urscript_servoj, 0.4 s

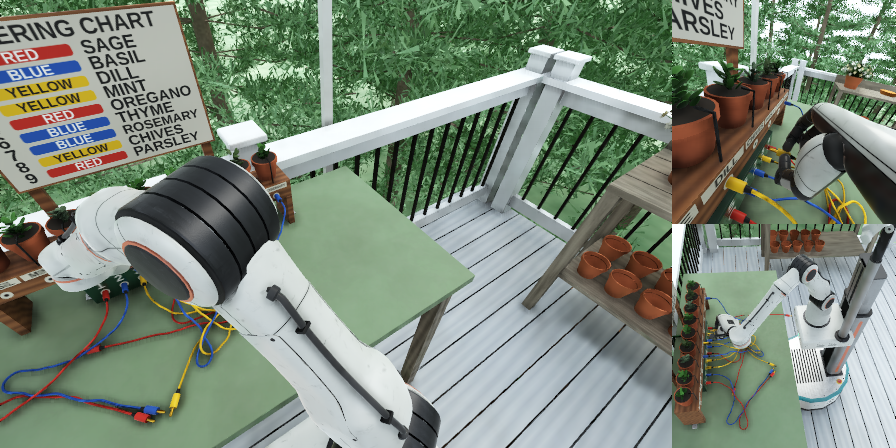R joints -32 27 101 -84 87 132, 658 113 127, 45 -19 -87, 0 -98 21, 0, tips 24 59 154, 25 86 156, 9 64 89, -15 61 79, -32 60 72. Torso joints 471. Base. Head -33 44. Camera 11 113 721, 61 -39 -69, -54 -84 0
servoj([-0.5580, 0.4718, 1.7555, -1.4661, 1.5268, 2.3050])
rq_move(255)
set_thumb([0.024, 0.059, 0.154])
set_index([0.025, 0.086, 0.156])
set_middle([0.009, 0.064, 0.089])
set_ring([-0.015, 0.061, 0.079])
set_little([-0.032, 0.060, 0.072])
set_torso([0.471])
set_base([0.000, 0.000, 0.0000])
set_head([-0.5712, 0.7664])

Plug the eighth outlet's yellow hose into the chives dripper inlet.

servoj([-0.5364, 0.5259, 1.6521, -1.4281, 1.5959, 2.1902])
set_thumb([0.026, 0.068, 0.149])
set_index([0.027, 0.077, 0.151])
set_middle([0.009, 0.065, 0.087])
set_ring([-0.015, 0.063, 0.077])
set_little([-0.031, 0.060, 0.070])
set_base([0.000, 0.000, -0.0002])
